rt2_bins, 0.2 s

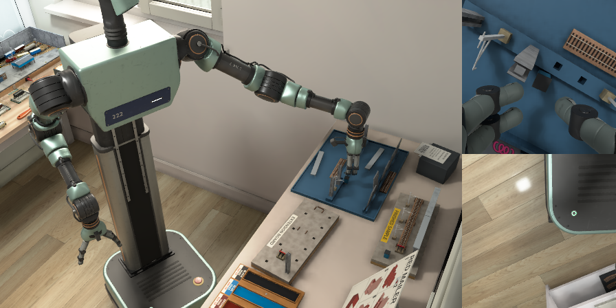R 99 -240 670, 0 0 -100, -1 100 0, 126, tips 0 -75 146, 12 74 147, -12 74 147. L 469 629 866, 2 -4 -100, -78 63 -4, 26, tips 0 22 145, 12 -21 147, -12 -21 146. Base. Camera 1419 -509 2139, -64 42 -64, 57 82 -4

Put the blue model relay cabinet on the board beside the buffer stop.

0 128 128 128 128 128 128 0 128 128 128 128 128 128 128 128 128 128 128 110 128 128 128 202 128 128 128 128 128 128 128 128 128 128 128 128
